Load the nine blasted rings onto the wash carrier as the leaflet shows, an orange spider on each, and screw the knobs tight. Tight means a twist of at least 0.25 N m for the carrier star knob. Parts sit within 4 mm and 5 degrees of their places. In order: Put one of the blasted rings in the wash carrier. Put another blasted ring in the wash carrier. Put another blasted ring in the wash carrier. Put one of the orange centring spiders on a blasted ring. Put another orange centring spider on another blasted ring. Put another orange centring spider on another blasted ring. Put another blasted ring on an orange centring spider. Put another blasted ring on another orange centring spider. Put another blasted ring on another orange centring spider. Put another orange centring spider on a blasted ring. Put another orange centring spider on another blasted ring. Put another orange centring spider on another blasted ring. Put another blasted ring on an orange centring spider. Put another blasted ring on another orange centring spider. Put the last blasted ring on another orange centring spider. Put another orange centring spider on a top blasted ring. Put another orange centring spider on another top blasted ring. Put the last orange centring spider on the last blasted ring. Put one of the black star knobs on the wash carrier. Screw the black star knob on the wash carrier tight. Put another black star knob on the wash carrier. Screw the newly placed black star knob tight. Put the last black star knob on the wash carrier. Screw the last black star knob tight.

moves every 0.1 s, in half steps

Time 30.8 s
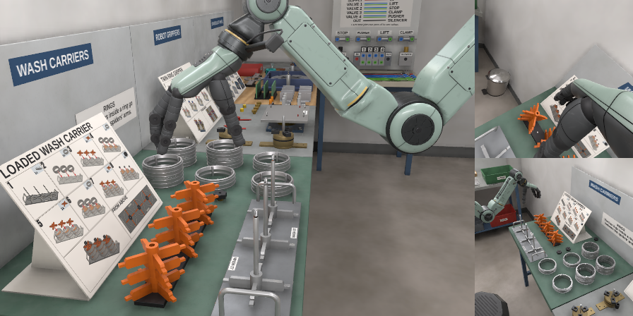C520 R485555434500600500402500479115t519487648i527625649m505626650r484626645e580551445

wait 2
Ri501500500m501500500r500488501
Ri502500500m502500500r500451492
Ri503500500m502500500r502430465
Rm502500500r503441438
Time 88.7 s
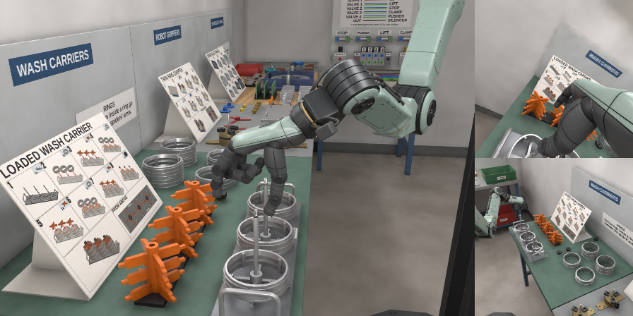C520 R500579425478597496407480532051t520508649i520603650m508552590r487548579e595555486

R402514513480494493500t500510500i500489500
R402520513480494493500t500510500i500489500
R405528514480494493500t500509500i500495500
R405532514481496494500t500502500i500495500
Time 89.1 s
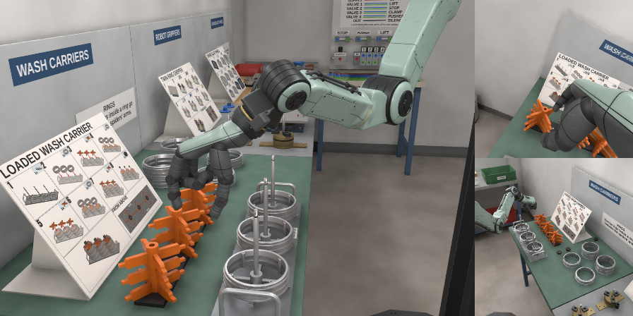C520 R479583427485597481405491530032t520520649i520591650m508552590r487548579e582550488

R412536513481496494500t500502500i500497500
R424542509484496495500t500501500i500496500
R443544508488498497500t500511498i501489498m500500497r500500498
R462542506492498499500t500502500i499500500m501500500r500500501
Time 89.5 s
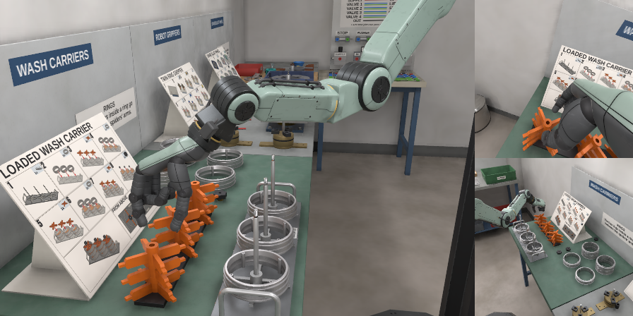C520 R462592429490595470404499528026t520524649i520586650m508552589r487548579e570542490

R480536503494498499500m500500501r500500501
R493524500i499505501
R498514501
hold
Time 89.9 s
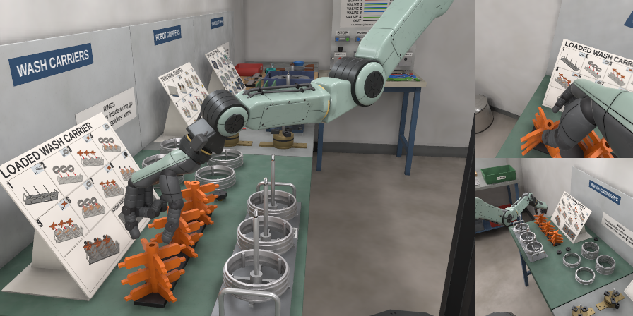C520 R459598430491594467404501527027t519524649i519588650m508552590r487548580e567540490

hold
hold
hold
R500510500t500504500i500497500
R500520500t500507500i500494500
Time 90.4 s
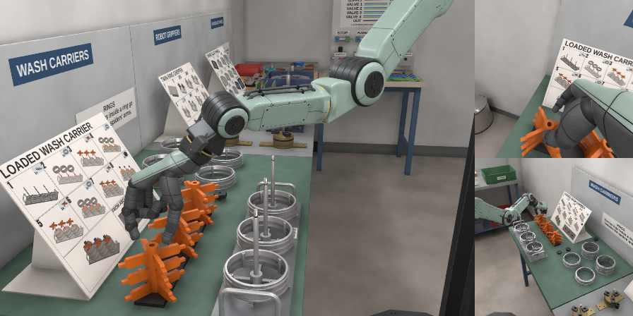C520 R459599430491594467404500527026t519525649i519588650m508552590r487548580e567540490

R500524500
R500522500t500505500i501494500
R500516500t500505500i501494500
R500510500i501494500
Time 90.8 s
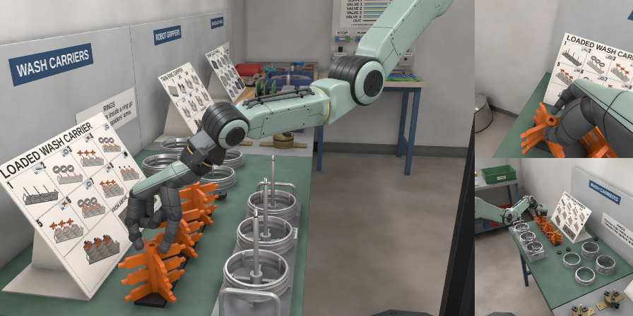C520 R459603430491594467404500527015t520532649i520581650m508552590r487548580e567539490

R501506502t500505500i500494500
Rt500505500i500494500
Rt500505500i501494500
Rt500503499i501497499
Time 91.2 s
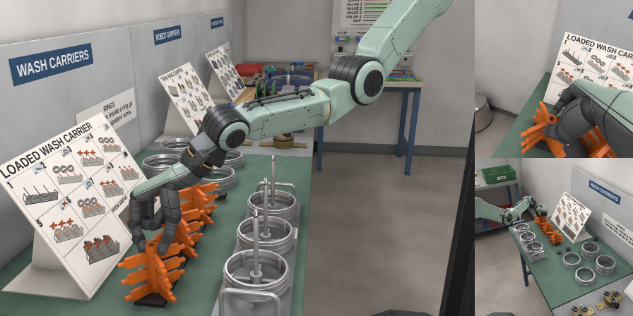C520 R459604430491594467404500527009t520536649i521576651m508552590r487548580e567539490

R500500500t500507497i501492497m500500498r500500498
Rt501512496i502488496m500500496r500500496
Rt501513496i501488496
Rm500500496r500500496
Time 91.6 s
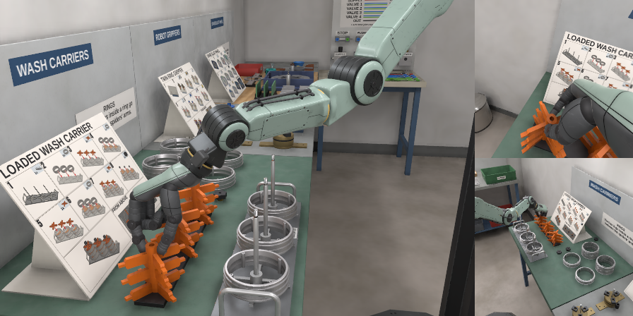C520 R459604430491594467404500527008t520537648i521574650m508552586r487548577e567539490

Rm500500496r500500497
Rm500500496r500500497
R500498500m500500496r500501497
R500494500
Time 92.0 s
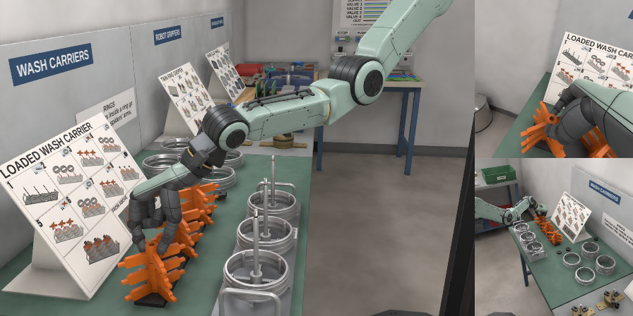C520 R459604430491594467404500527008t520537648i521574650m508553582r487549573e567539490

R500486500m500500496r500501497
R500474500
R503462500500502500500m500500497r500501497
R518446501500510500500m500501498
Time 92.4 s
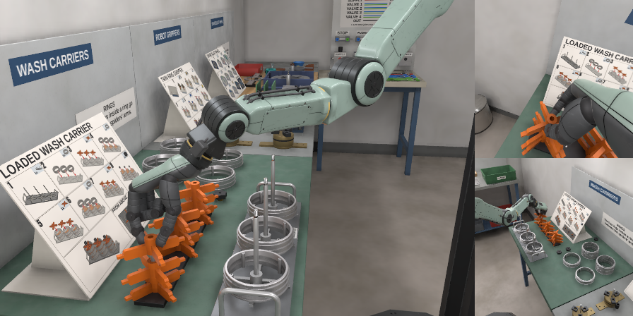C520 R460599430491594467404500528008t520537648i521574650m508553578r487550569e568540490

R536436501500518500500
R553436500500524500500m500501499r500501499
R564440499500530500500
R569448498502534499500
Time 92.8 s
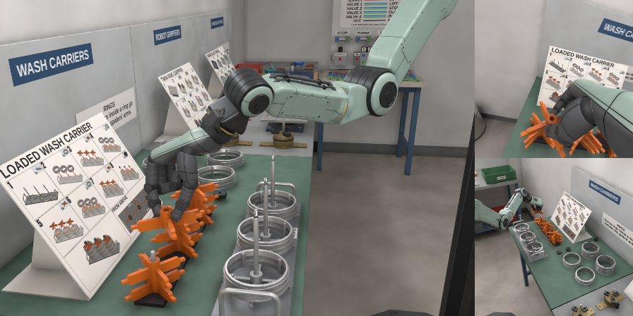C520 R470585430484594469411500545008t520537648i521574650m508554576r487551568e576546489

R569454498502534499500
R567460499502534499500
R567464499502534499500
R567468499502532499500
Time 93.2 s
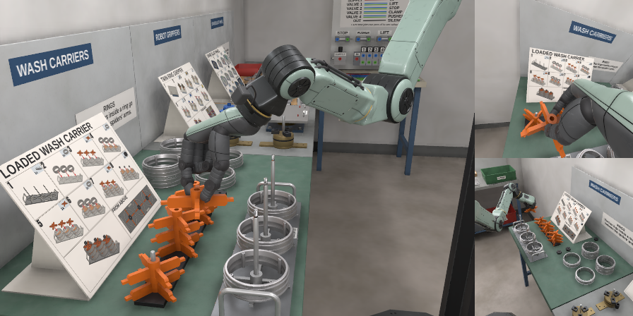C520 R485575430476594474425500566008t520537648i521574650m508554576r487551568e583549485

R567474499500532497500
R559484498500530497500
R549494498502524499500
R532504499503516498500
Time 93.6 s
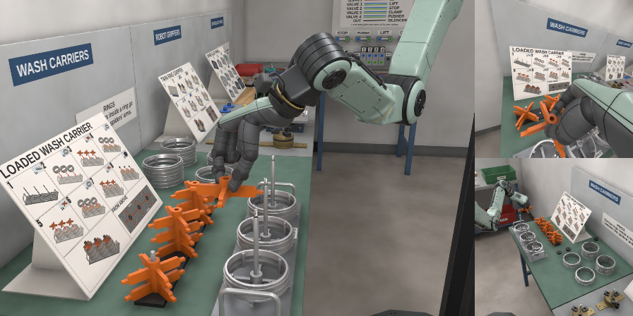C520 R497571430471594479441500581008t520537648i521574650m508554576r487551568e588549481

R514510499
R504508499502502499500
hold
hold
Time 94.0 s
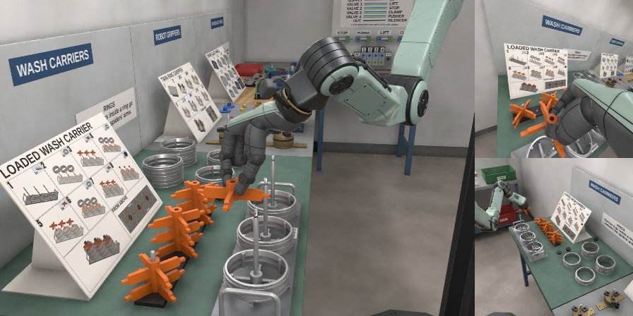C520 R499573430472594481444500583008t520537648i521574650m508554576r487551568e589549480

hold
R500500503 B496500501
B486500500
B476500499
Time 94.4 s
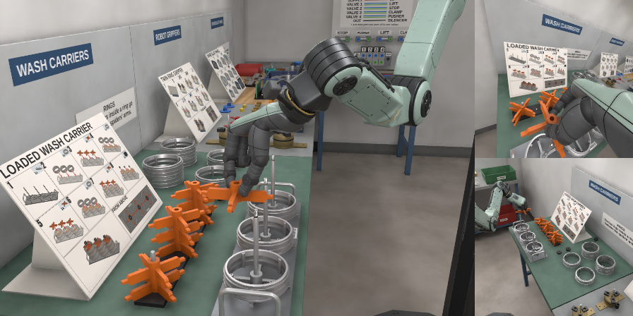C520 R502574430472594481444500583008t520537648i521574650m508554576r487551568e591549479

B474500499
R509494498 B483500500
hold
hold
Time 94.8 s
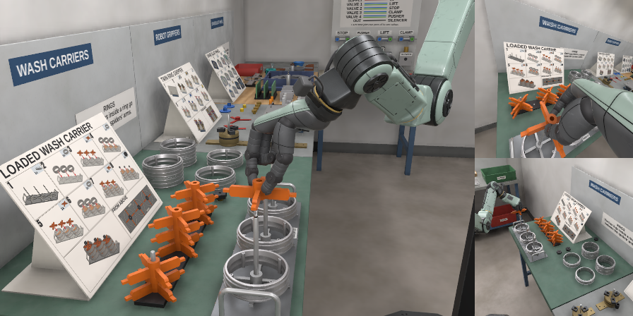C520 R510572428471594481444499583008t520537648i521574650m508554576r487551568e599549478

hold
hold
hold
hold
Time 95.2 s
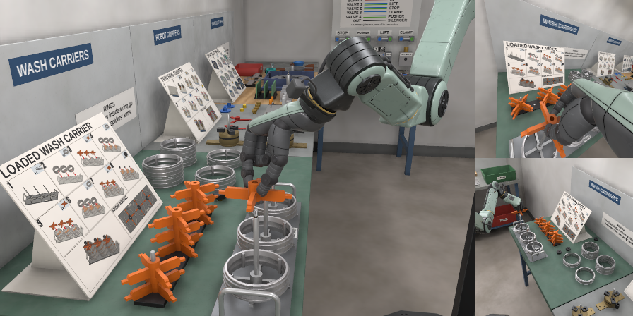C520 R509573428472594481444500583008t520537648i521574650m508554576r487551568e598549478

hold
hold
hold
hold
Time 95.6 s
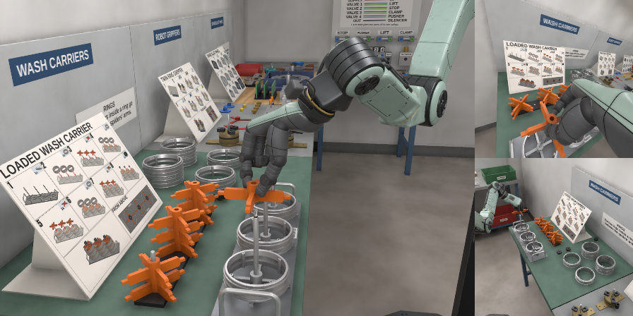C520 R509573429472594481444500583008t520537648i521574650m508554576r487551568e598549478

R504506499
R503514500
hold
R497504500
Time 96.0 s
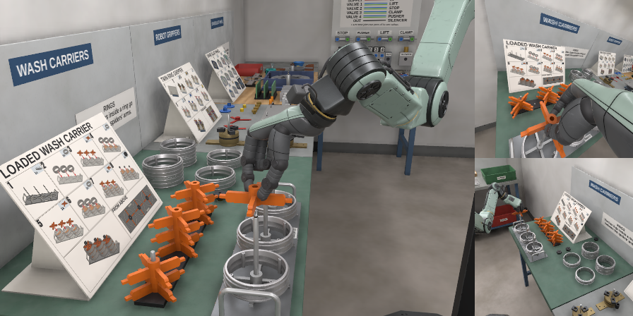C520 R509575428472594481444500583008t520537648i521574650m508554576r487551568e599549479

hold
hold
hold
hold
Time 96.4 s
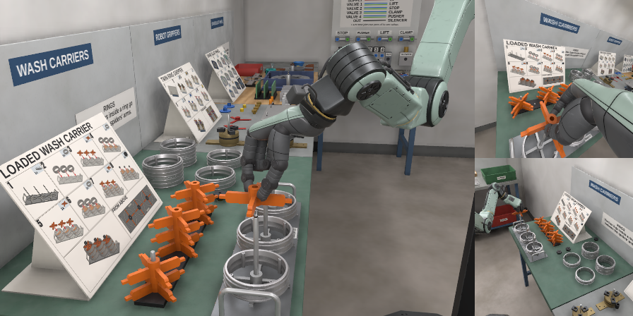C520 R509575428472594481444500583008t520537648i521574650m508554576r487551568e599549479

R503506500500498500500
R503512500502496499500
R503516500
R503516500
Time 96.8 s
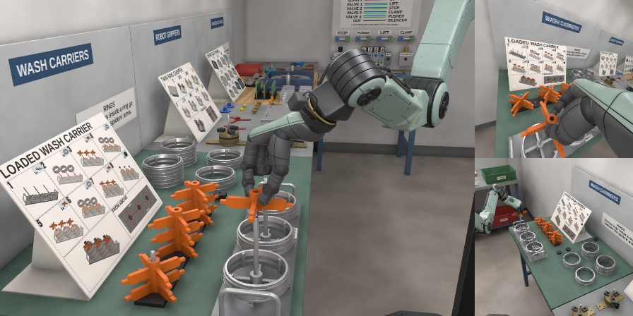C520 R510578428473594481442499582008t520537648i521574650m508554576r487551568e599550479

R502520499
R500524500
R500540500
R500556500
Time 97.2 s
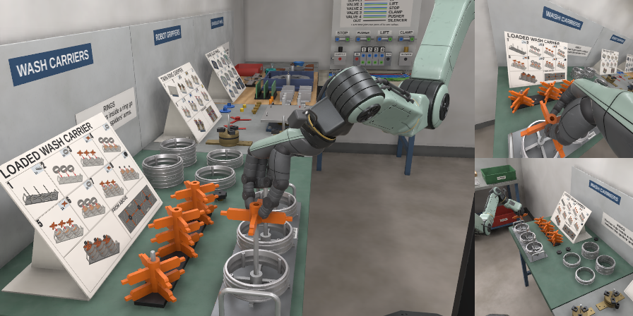C520 R509585428473594481442499582008t520537648i521575650m508554576r487551568e600551480

R500564500
R501566502
R501566502
R500562500
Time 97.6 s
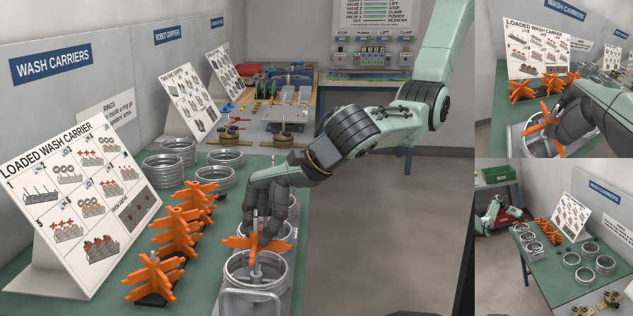C520 R509600428473594482442499582008t520537648i521575650m508554576r487551568e602553482

R500550500
R501538502
R501528502
R500522500
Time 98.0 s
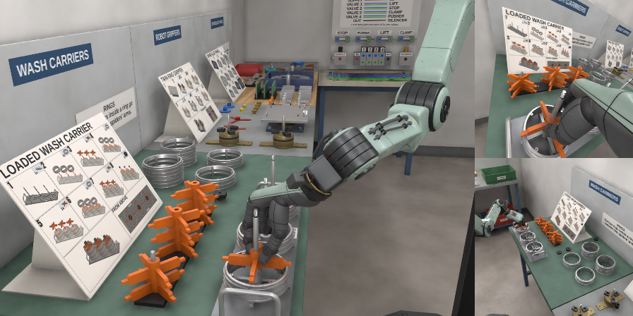C520 R509609428473594481442499582008t520537648i521575650m508554576r487551568e602553482

R500514500
R500508500
hold
hold
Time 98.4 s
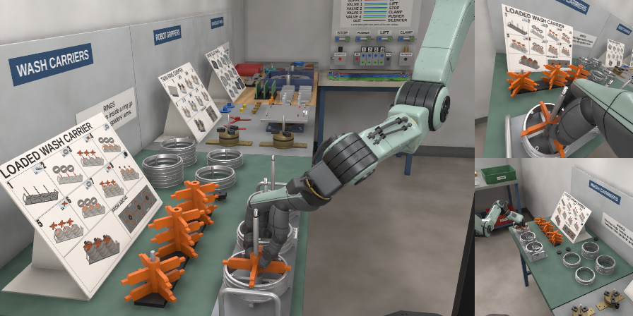C520 R509610428473594481442499582008t520537648i521575650m508554576r487551568e602553482

hold
Rt501509498i501491497
R500498500t500503499i500497499
Rt500499500i500501500
hold
Rt500499500i500501500
hold
Rt500497500i499503500
Rt500493500i499507500m500499503r500499503
Rm500497505r500498507
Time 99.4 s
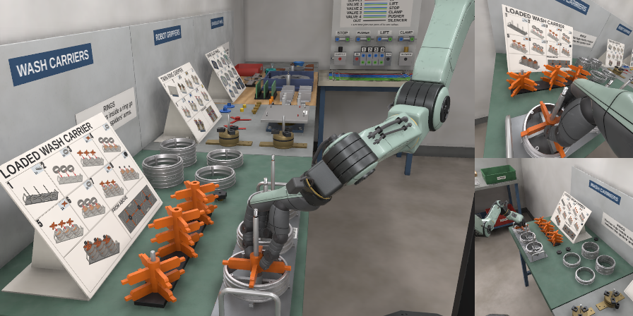C520 R509610428473594481442499582015t519532648i520580650m508554577r487551568e602553482

Rm500499509r500497508
R501494502m500500507r500498508
R501482502t500496500i500504500m500500505
R500462500t500495500i500504500m500499504r500500503
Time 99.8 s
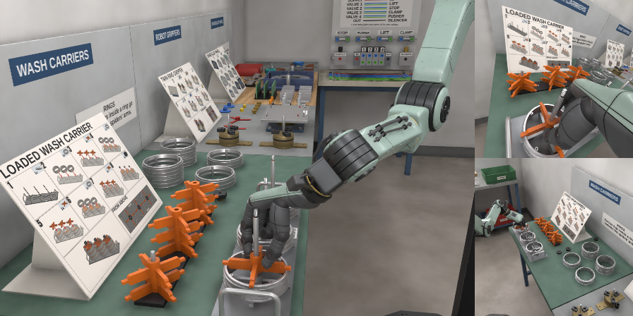C520 R510608428473594481442499582022t519528648i520585650m508552585r487548578e602553482

R500434500m500500503
R500414500m500501502r500500501
R500406500m500501502
R497408502
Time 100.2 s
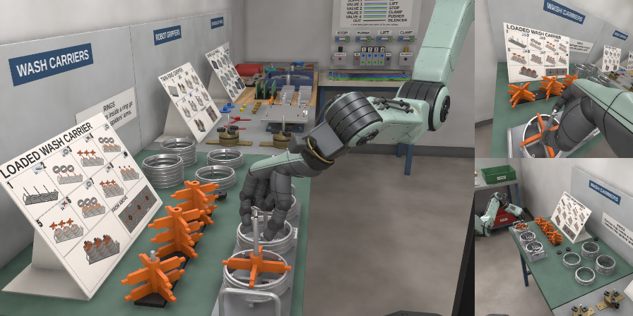C520 R510591428472594481442500582027t519524648i520588650m508552589r487548579e601552482

R490418507500496500500
R476436521500488500500
R453460541500480500500
R433482558500472500500
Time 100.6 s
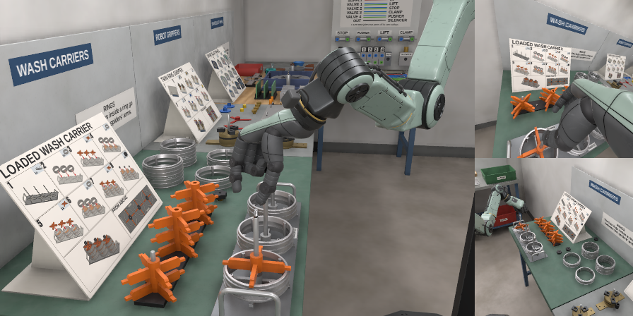C520 R504577433474594479435499576028t519524648i520588650m508552590r487548580e598552484

R425500567500468500500
R422514569498466501500
R423526568498466501500
R427532565498468501500
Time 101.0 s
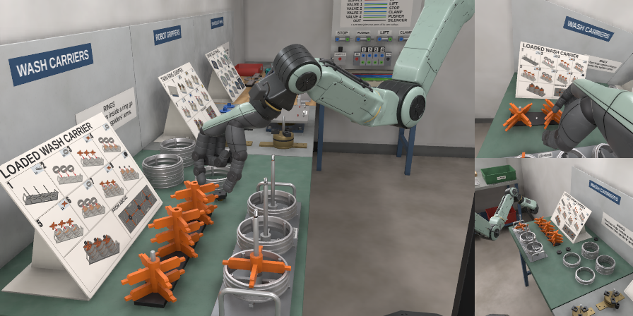C520 R488579447481594473418500557028t519524648i520588650m508552590r487548580e593554495

R427538565498468501500
R429544561498468501500
R437548555498472501500
R448548547498478504500
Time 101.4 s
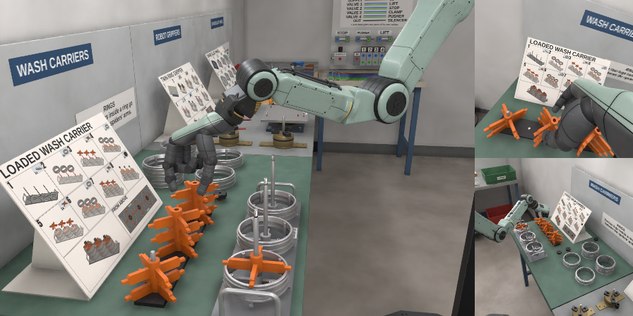C520 R473589461489594469407501536028t519524648i520588650m508552590r487548580e586554505

R461546535498484504500
R476538521498490501500
R489528508
R497518502
